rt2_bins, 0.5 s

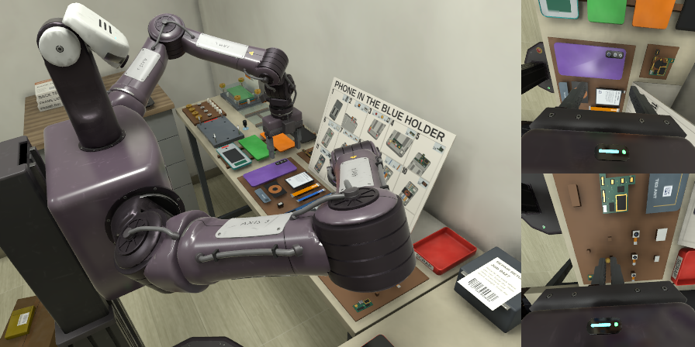R 453 -227 46, 0 0 -100, 100 0 0, 8. L 527 221 97, -1 0 -100, 100 0 -1, 81. Base. Camera 75 -651 723, 31 75 -58, 88 -45 -11

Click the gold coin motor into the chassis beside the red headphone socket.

0 118 214 133 128 128 128 236 128 129 128 128 128 128 67 128 128 128
